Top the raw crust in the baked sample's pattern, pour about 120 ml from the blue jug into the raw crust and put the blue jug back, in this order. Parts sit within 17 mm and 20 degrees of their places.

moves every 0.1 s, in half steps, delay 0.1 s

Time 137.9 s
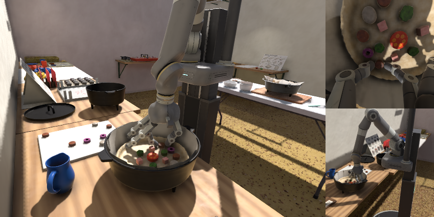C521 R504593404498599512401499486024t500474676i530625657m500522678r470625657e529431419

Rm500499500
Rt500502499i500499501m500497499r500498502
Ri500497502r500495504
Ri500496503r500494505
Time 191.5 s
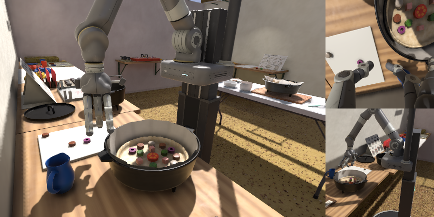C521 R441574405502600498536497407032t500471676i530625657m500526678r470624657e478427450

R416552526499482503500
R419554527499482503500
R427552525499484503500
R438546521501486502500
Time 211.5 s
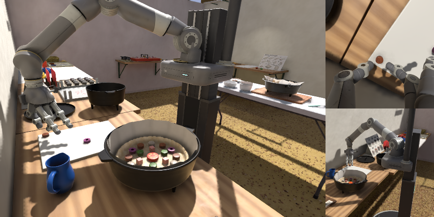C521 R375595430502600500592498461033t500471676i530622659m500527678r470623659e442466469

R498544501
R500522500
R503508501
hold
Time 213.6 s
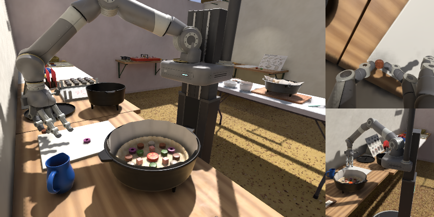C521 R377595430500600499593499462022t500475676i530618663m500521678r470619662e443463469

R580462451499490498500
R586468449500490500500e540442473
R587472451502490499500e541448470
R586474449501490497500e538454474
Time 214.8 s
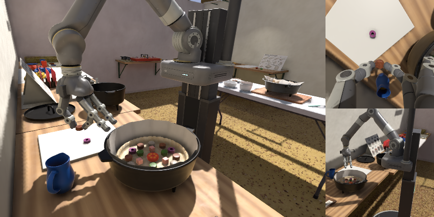C521 R434573397502600499599498485022t500475676i530618663m500521678r470619662e471431453

R588482448501488497500
R588484448499488498500
R588488448499490498500
R588492448499490498500
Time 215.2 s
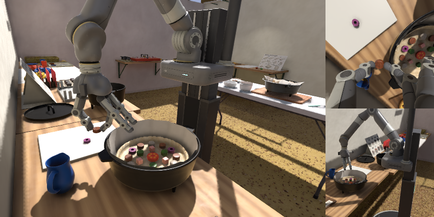C521 R451569387502600500600498493022t500475676i530618663m500521678r470619662e477429449

R587496447499490498500
R588502448502490499500
R586508452502490499500
R578512454499490498500
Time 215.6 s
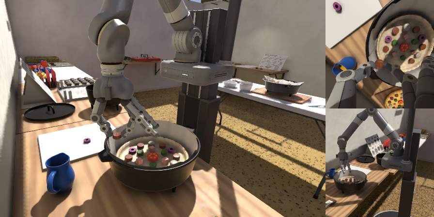C521 R471568375503600500600497500022t500475676i530618663m500521678r470619662e484428442

R562514463497492499500
R546514472500494500500m500499500
R531512482500496500500
R516508491
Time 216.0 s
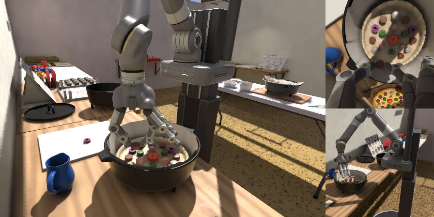C521 R485571367503600501600497506022t500475676i530618663m500521678r470619662e489431434

R505502497t500501499m500498499
hold
R500500500
hold
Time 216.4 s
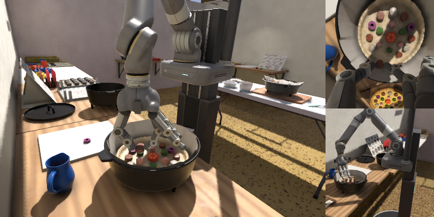C521 R487572366503600500600497507022t500476676i530618663m500521678r470619662e489431433

hold
R500532500
R502562499
R502578499
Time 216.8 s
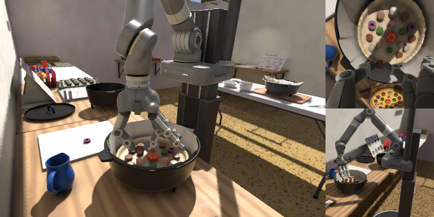C521 R487575366503600500600497507022t500476675i530618663m500521678r470619662e489433432

R500576500
R500558500
R500536500
R501516502
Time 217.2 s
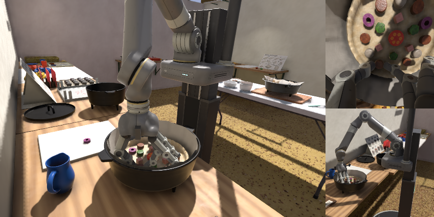C521 R487591365503600501600497507022t500476675i530618663m500521678r470619662e486442424

hold
hold
R498500501
hold
hold
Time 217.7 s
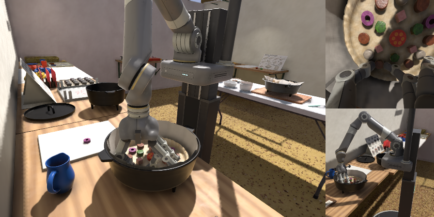C521 R487593366503600500600497507022t500476675i530618663m500521678r470619662e486443423

Rt500501500i500502498m500499500r500501499
Rt500499500i500501500m500499500r500501500
Rt500498500m500502500
Rt500497500i500501499m500503500r500501499
Ri500500501r500501500
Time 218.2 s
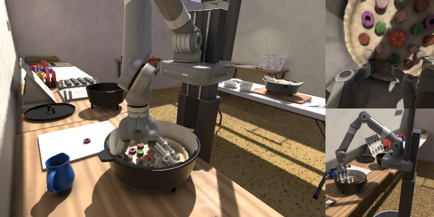C521 R487593366503600500600497507023t500475675i530617663m500521678r470619662e486443423

Rt500499500i500502499m500503500
R500490500i500504497r500503498
R501474502i500505496r500503497
R501452506i500505496r500504496
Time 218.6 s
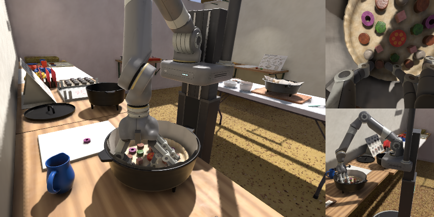C521 R487592366503600500600497507028t500473675i530619662m500524678r470620662e486443423

R500430509r500503497
R491418517i500502498
R474420531500502500500i500502498r500502499
R454436544502504499500
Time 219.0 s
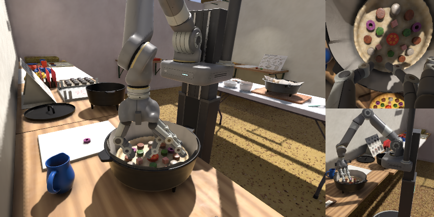C521 R487578368502600500600498507029t500473675i530622659m500525678r470624658e488433432

R436460558502506499500i500503497
R428482563500506500500e486478549
R424496565500506500500i500504497
R424500565502506499500i500504496
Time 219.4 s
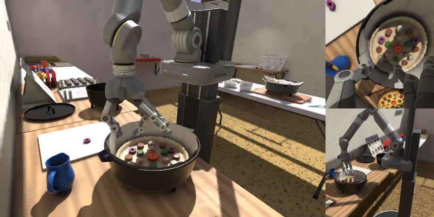C521 R474568379502600499600498503029t500473675i530622660m500525678r470625657e486425444

R422500566502506499500i500502498
R422500566
R424500565501504502500
R424502565501506502500
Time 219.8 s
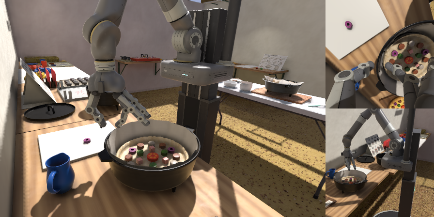C521 R455568396503600500600497499029t500473675i530625657m500525678r470625657e479424456

R424504565501506502500
R424510565500506500500
R425520563500506500500
R432538559501506502500
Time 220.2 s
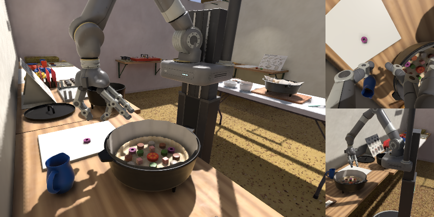C521 R440569408503600500600497495029t500473675i530624657m500525678r470625657e474425463

R440556552501506502500
R452568541
R469574527499504503500
R484566516
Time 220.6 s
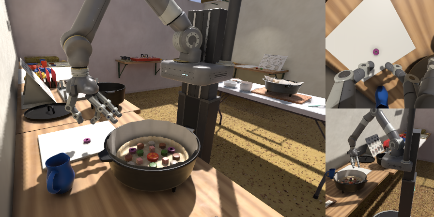C521 R426583421503600500600497491029t500473675i530624657m500525678r470625657e462436465

R494550506500502500500
R498534501500502500500
R500520500
hold
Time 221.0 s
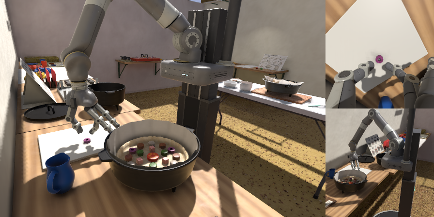C521 R424593422503600500599497489029t500473675i530624657m500525678r470625657e458441464

R500502500
hold
R500500500
hold
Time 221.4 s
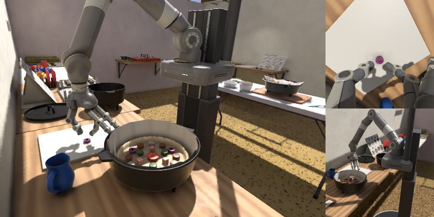C521 R424594422502600500599498489029t500473675i530624657m500525678r470625657e458441463

hold
R502524499500492500500t500498501m500502500
R502546499500484500500
R502542499500488500500t500498500
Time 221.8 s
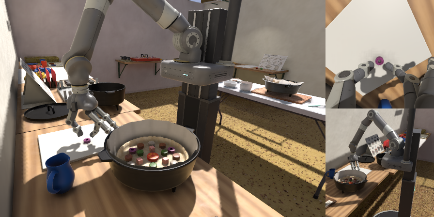C521 R425597422502600500600498493030t500472676i530624657m500526678r470625657e457443463

R502522499t500499500
R503508501
hold
hold
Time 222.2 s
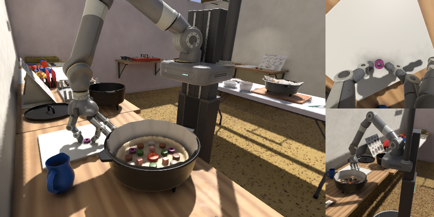C521 R425601422502600500600498497032t500471676i530624657m500527678r470625657e454447461

Rt500505500m500494500
R500502500
hold
Rt500505500m500494500
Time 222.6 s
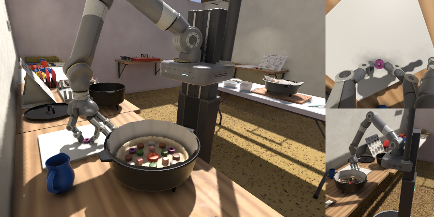C521 R424601422501600500600498497026t500474676i530624657m500523678r470625657e454447461

Rt500501500i500499501m500497499r500499501
Ri500496503r500497503
Rt500501499i500495504r500496503
Ri500495504
R501494502i500497503
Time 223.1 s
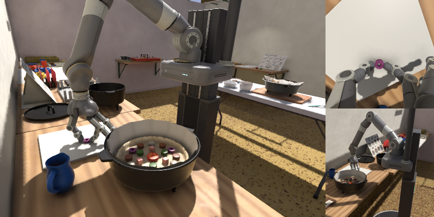C521 R425601422502600500600498497024t500474676i530620660m500522678r470621660e455447461

R501482502i500497502r500497503
R500464500500498500500
R500442500500496500500
R500420500500492500500r500501499e533448523
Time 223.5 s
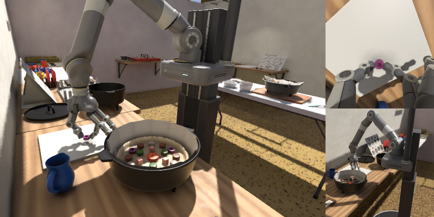C521 R425594422502600500600498499024t500474676i530617663m500522678r470618663e457441464

R502404499500488500500
R515406489502486499500
R536418471501484497500
R558440452501484497500
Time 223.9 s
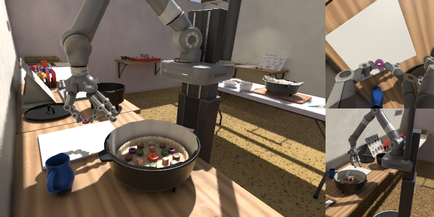C521 R427576420501600500600499507024t500474676i530617663m500522678r470618663e465431468

R574464440502484499500
R580482435500484500500
R581492432499486498500
R582496434499486498500
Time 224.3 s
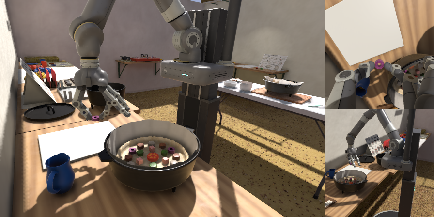C521 R443568407502600500598498520024t500474676i530617663m500522678r470618663e474425464

R584498433500484500500
R584500433500484500500
R582500434501484497500
R580500435501484497500
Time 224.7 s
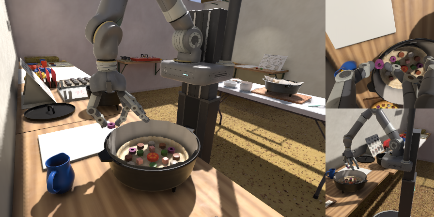C521 R462568392502600501595498531024t500474676i530617663m500522678r470618663e479424455

R582500434499484498500
R584500433500484500500
R582500434500484500500
R578506435499486498500
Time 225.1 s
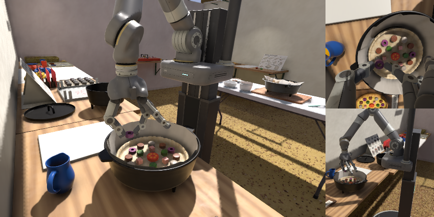C521 R482568376502600502590497544024t500474676i530617663m500522678r470618663e485427442

R571512442497486499500
R557514454498488501500
R541516468500492500500
R525514479500496500500
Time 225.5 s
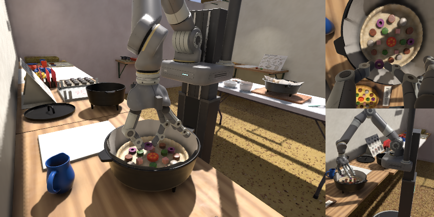C521 R495571365502600502586497551024t500474676i530617663m500522678r470618663e488432433

R512508489
R505502497499498498500
hold
R500500500
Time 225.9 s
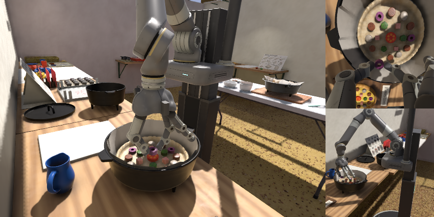C521 R497572364503600502585497553024t500474676i530617663m500522678r470618663e488433432

hold
hold
R500532500
R501564502
R502578499
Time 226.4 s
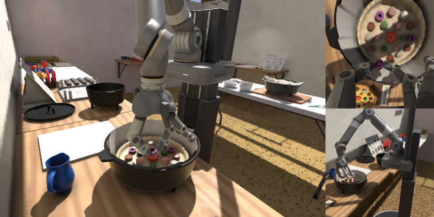C521 R497577364503600502585497553024t500474676i530617663m500522678r470618663e487437428

R500574500
R501558502
R500536500
R500516500
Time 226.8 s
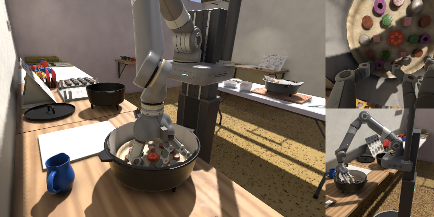C521 R497591364503600502585496552024t500474676i530617663m500522678r470618663e486444422

hold
hold
hold
Rt500501500r500502498
Rm500499500r500501499
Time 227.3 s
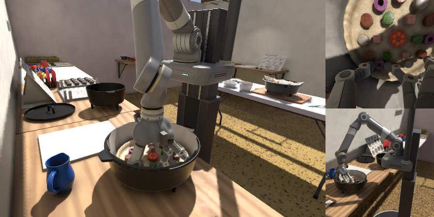C521 R497593364503600502585497553024t500474676i530617663m500522678r470617664e486445422

Rt500499500m500501500r500501500
Rt500498500m500502500
Rt500497500m500503500
Rr500501499
Rt500498500
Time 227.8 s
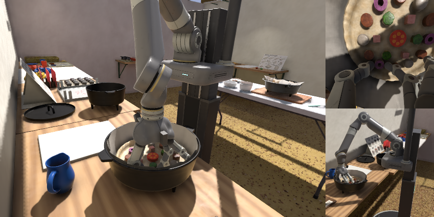C521 R497593364503600502585497553030t500471676i530617663m500525678r470617663e486445422

hold
R500498500
R499484503
R499466503t500501500i500503498m500502500r500503498
R498444505i500505496r500505496
R496426509i500506495m500501500r500505495
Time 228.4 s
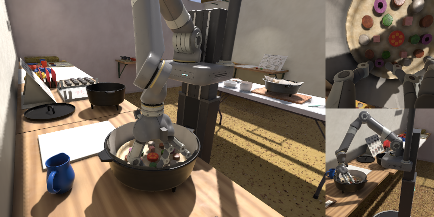C521 R497588364503600501585497553031t500471676i530618662m500526679r470619662e486440425

R496418509i500505496r500504496
R498420508
R497432506e520462535
R497448506e517470527
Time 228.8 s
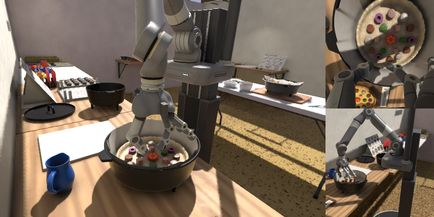C521 R496570366503600501585497553031t500472676i530624657m500526679r470624658e489430435

R499472503e508486514
Re501498502
hold
hold
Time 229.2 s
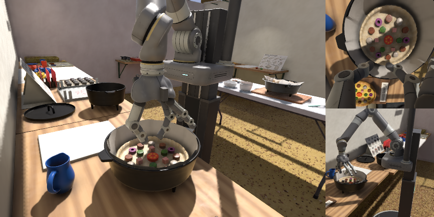C521 R496565366503600501585497553031t500472676i530624657m500526679r470624657e490428437

Rt500499500
Rt500490504i500496504m500509503r500496504
R500500500t500470507i500485511m500529505r500486511
Rt500450503i500475517m500550502r500474517
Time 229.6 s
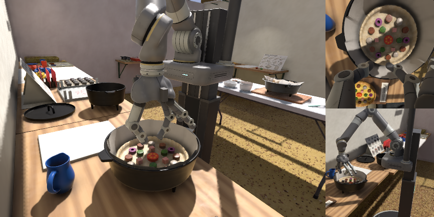C521 R496565366503600502585497553034t500470676i530624658m500528679r470624658e490428437

Rt500445497i500472517m500550498r500474516
Rt500461494i500479511m500534495r500479511
Rt500479495m500520495
Rt500489496
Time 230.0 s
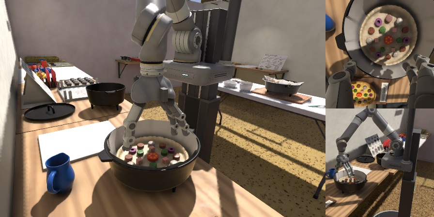C521 R496565366503600502585497553141t500417679i530596676m500581681r470596676e490428437

hold
R498498501t500501498i500495500m500497499r500495500
R487486498504500503500t500511499i500488500m500488500r500488500
R473472492506500506500i500488500m500488500r500488500
